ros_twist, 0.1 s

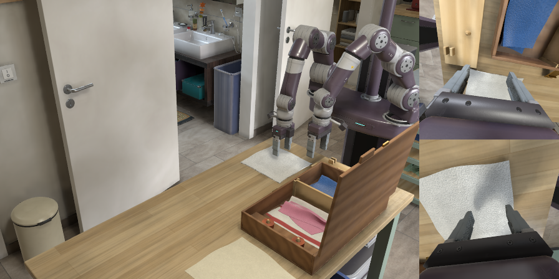R 378 -155 42, 0 1 -100, -100 0 0, 71. L 391 24 118, 1 0 -100, 100 0 1, 82. Base. Camera 1706 788 953, -61 -64 -47, -73 69 0

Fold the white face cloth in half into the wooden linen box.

right_twist: {linear: {x: 0.070, y: -0.104, z: 0.079}, angular: {x: -0.01, y: 0.04, z: 0.00}}
right_gripper: {position: 0.077}
left_twist: {linear: {x: 0.071, y: -0.166, z: -0.051}, angular: {x: 0.00, y: 0.00, z: 0.00}}
left_gripper: {position: 0.082}
cmd_vel: {linear: {x: 0.000, y: 0.000}, angular: {z: 0.00}}
